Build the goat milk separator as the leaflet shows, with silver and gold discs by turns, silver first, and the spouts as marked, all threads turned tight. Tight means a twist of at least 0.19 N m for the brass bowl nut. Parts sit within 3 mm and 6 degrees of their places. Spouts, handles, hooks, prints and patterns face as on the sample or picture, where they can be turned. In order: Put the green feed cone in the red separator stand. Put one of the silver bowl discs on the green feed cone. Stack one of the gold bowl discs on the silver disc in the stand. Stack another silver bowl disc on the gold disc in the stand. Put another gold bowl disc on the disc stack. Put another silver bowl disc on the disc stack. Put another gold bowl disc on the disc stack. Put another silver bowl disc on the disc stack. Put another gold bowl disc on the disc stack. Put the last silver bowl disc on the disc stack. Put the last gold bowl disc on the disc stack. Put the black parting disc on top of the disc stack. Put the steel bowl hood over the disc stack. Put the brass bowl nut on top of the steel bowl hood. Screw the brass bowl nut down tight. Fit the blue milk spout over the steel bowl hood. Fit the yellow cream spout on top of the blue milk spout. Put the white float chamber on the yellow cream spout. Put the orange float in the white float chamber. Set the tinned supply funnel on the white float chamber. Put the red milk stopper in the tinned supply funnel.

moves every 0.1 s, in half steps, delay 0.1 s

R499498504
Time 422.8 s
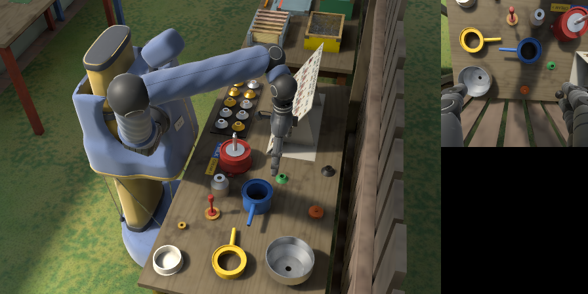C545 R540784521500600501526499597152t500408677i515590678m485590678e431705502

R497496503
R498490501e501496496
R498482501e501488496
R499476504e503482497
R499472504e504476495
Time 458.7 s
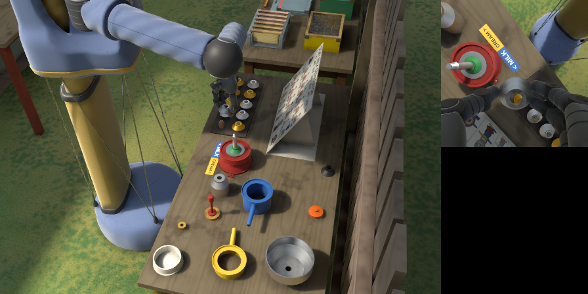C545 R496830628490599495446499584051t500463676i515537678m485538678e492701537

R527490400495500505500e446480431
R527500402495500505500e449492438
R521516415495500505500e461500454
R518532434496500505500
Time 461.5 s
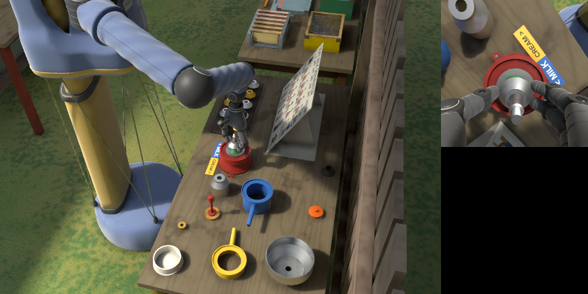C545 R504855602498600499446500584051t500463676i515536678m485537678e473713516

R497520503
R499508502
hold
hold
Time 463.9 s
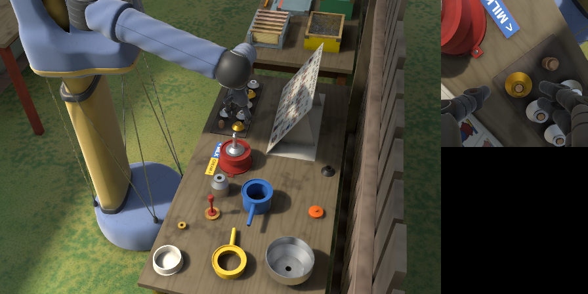C545 R509863651500600500443500582081t500447677i515551678m485551678e502726557

hold
R497500503
hold
hold
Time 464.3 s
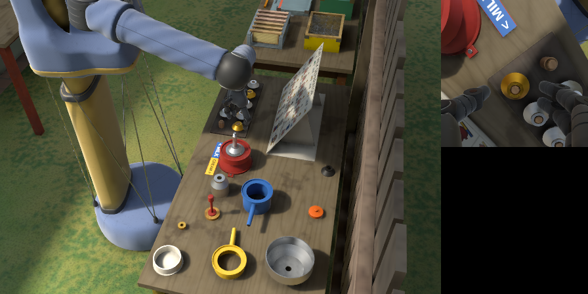C545 R508865652500600500443500582081t500447677i515551678m485551678e502727558

R499510502t500504500i500496500m500496500
R499522502t500505500i500495500m500495500e499514504
R499530502i500495500m500495500e499516504
R499530502t500505500i500495500m500495500
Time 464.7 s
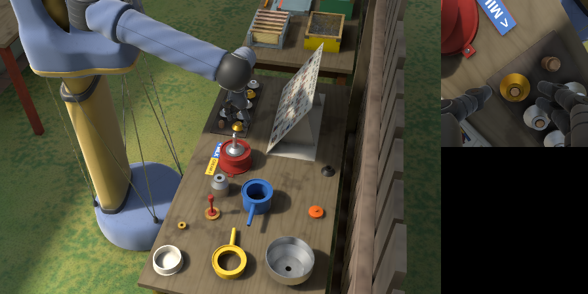C545 R508869652500600500442500582073t500451677i515547678m485547678e502729559

R498524501t500505500i500495500m500495500
R496516501t500505500i500495500m500495500
R498506501t500505500i500495500m500495500
Rt500505500i500495500m500495500
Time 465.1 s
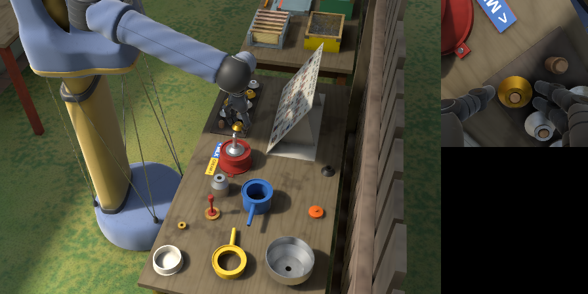C545 R508873652500600500443500582064t500456677i515542678m485542678e502732559

Rt500505500i500495500m500495500
Rt500505500i500495500m500495500
Rt500505500i500495500m500495500
Rt500501500i500499500m500499500
Rt500506498i500496499m500496499
R498486501t500512497i500492498m500492498
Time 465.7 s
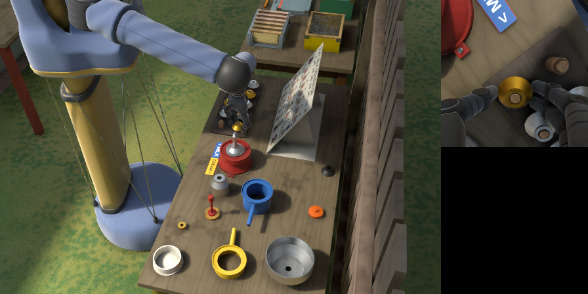C545 R508873652500600500443500582054t500461677i515537678m485537678e502732559

R498470501t500516496i500489498m500489498
R500446500499500502500i500489498m500489498
R499428496497500503500t500515497i500488498m500488498
R499410487496500505500e506434487
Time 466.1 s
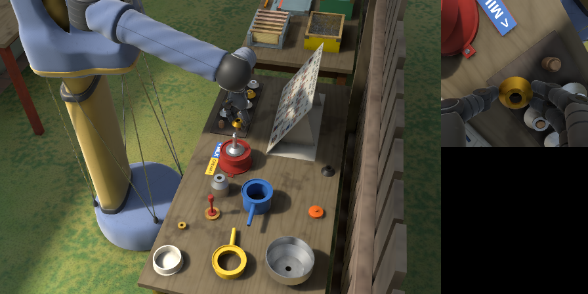C545 R508863651499600500443500582051t500463676i515536678m485536678e502726557

R498402479496500505500
R496400462494500507500
R492408446494500507500
R494420430494500507500
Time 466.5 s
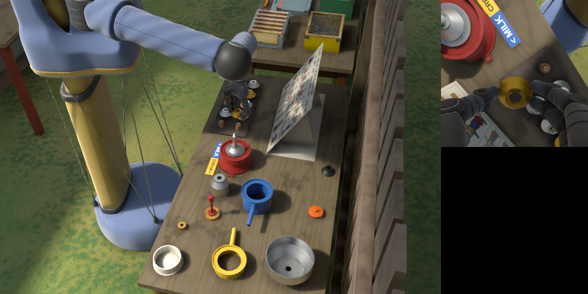C545 R508846645496600497442500582051t500463677i515536678m485536678e502715553

R492434417494500507500e464444436
R490446406493500509500
R492458402495500509500
R489474397496500507500
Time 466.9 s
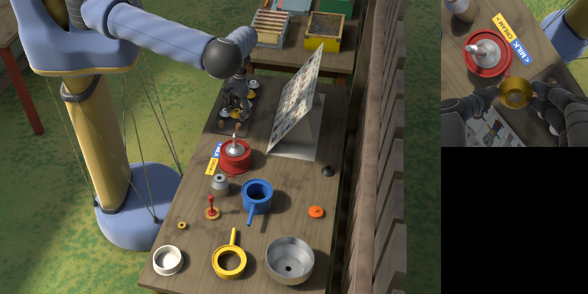C545 R506833627492599494442500582051t500463677i515536678m485536678e494703540

R490484400494500507500
R491504411494500507500e457490451
R494520430495500505500e470500467
R496534455495500503500e484514481
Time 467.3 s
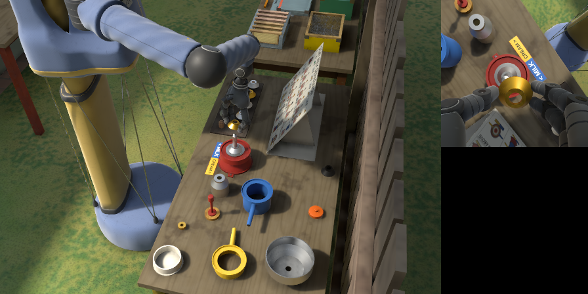C545 R504832607487599492442499582051t500463677i515536678m485536678e483699526

R496538478
R498530493
R496522499
hold
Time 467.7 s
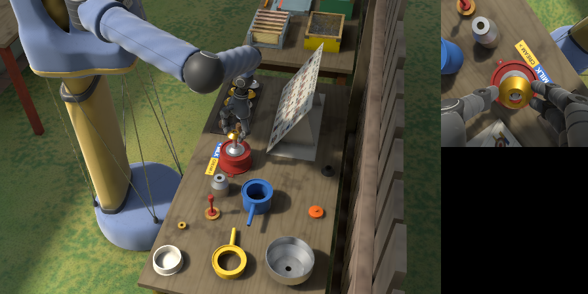C545 R504840602486598490442500582051t500463677i515536678m485536678e481703524

hold
R499496504
hold
R499500504
R501506504
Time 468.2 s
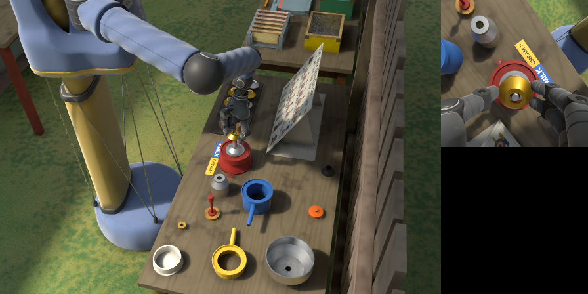C545 R504841602486599490442500582051t500463677i515536678m485536678e481704524

R501514504
R501514504
R498510501
R494504498
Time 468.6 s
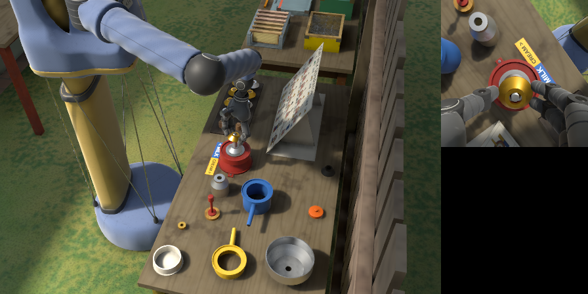C545 R504843602486599490442500582051t500463677i515536678m485536678e482705524

R490500497
R494500500
R498504501
R499510502503500497500
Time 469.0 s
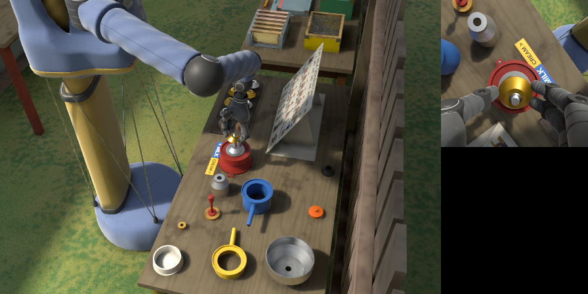C545 R503844602486599490442500582051t500463677i515536678m485536678e481706524

R499516504507500491500
R499526502510500486500
R499534502511500482500e462524465
R498540501511500484500
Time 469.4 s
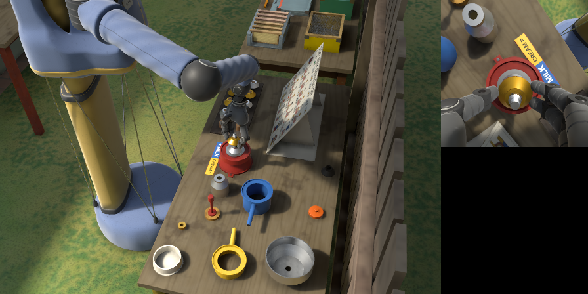C545 R504848602491599494442500582051t500462677i515536678m485536678e478709520

R499536502509500488500
R499528502
R497518503
R499508504501500498500
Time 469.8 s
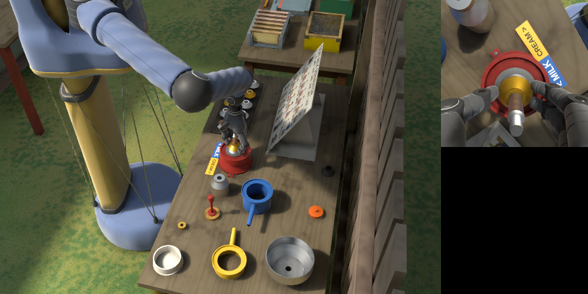C545 R504857602499600500442500582051t500463677i515536678m485536678e473715516

hold
hold
Rt500512497i500491498m500491498
R499500502t500504499i500497499m500497499
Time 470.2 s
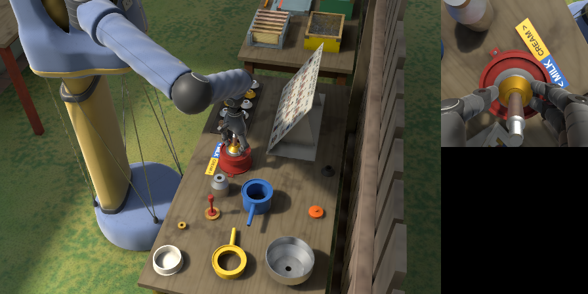C545 R504858602500600500442500582051t500462677i515536678m485536678e472715516

R499498502t500499500i500501500m500501500
R499494504t500498500i500502500m500502500
R500482506t500497500i500503500m500503500
R505472514t500496500i500504500m500504500
R515468535500502500500t500489500i500512500m500512500
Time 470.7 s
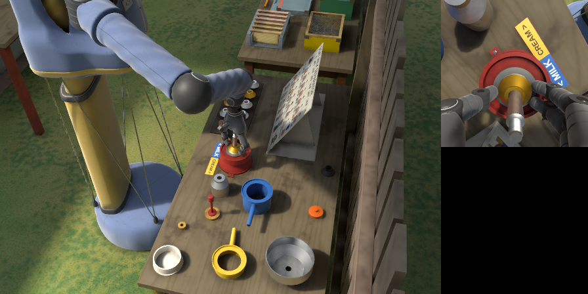C545 R504857603500600500442500582055t500460677i515538678m485538678e472715516

R525472559500504500500t500488500i500512500m500512500e544490543
R538484581498504499500t500491500e564496563
R542496595498504499500e570508577
R540506602500504500500e568520585
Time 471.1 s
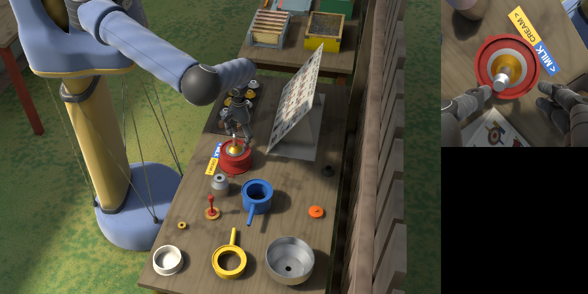C545 R511852615500600500444500583079t500448677i515550678m485550678e485713528

R534510605500504500500e564522586
R522512608500504500500e558526584
R512510609501504498500e553526587
R499512610501504498500e547528585
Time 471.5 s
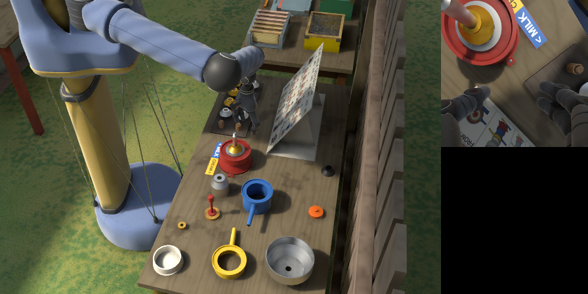C545 R518854637499600500447500585081t500448677i515551678m485551678e498718547

R493512610501504498500e544530591
R482516609500504500500
R480520602500504500500
R479528585500504500500
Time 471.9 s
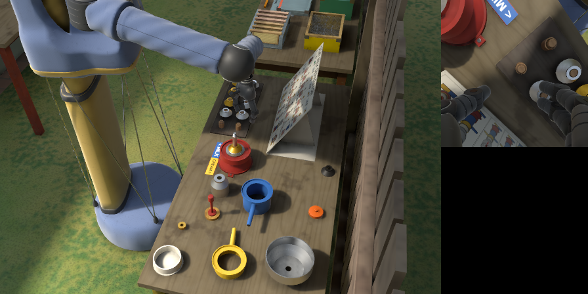C545 R517857657500600500449500586081t500448677i515551678m485551678e505722562

R484530564501504498500
R489526539
R494518521
hold
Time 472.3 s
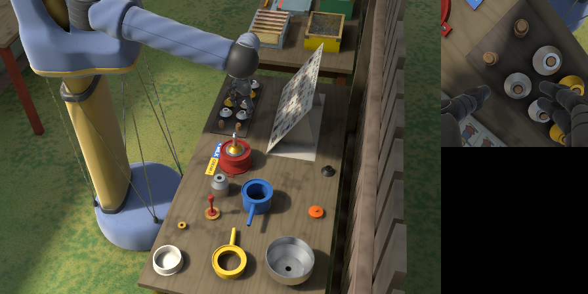C545 R514863671500600499451500587081t500448677i515551678m485551678e509730575

hold
hold
hold
R499510502t500504500i500496500m500496500e500502500
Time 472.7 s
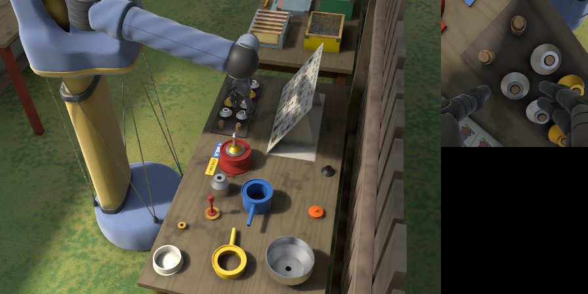C545 R513865672500600500451500587081t500448677i515551678m485551678e509731575

R498524501t500505500i500495500m500495500
R498532501i500495500
R498530501t500505500i500495500m500495500
R499524502t500505500i500495500m500495500
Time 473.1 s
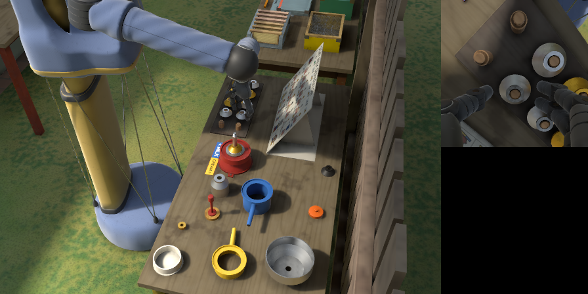C545 R514871671500600500451500587071t500453677i515546678m485546678e508734577

R498516501t500505500i500495500m500495500
R497508503t500505500i500495500m500495500
Rt500505500i500495500m500495500
Rt500505500i500495500m500495500
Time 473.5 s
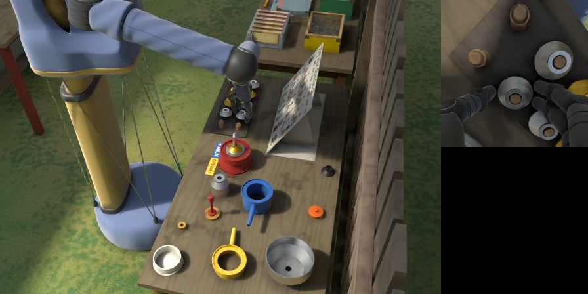C545 R513873672500600500451500587061t500458677i515541678m485541678e508736577

Rt500505500i500495500m500495500
Rt500506500i500495500m500495500
Rt500503499i500498500m500498500
R498494501t500509498i500494499m500495499
R498484501t500514496i500490498m500490498
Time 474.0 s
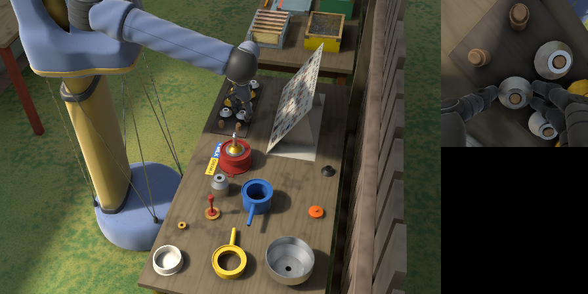C545 R513873672500600500451500587054t500462677i515538678m485538678e508736577

R498470499t500516496i500488497m500489497
R499446498499500502500t500516496i500487497m500487497
R498424491499500504500e507446483
R498406479496500505500m500488498
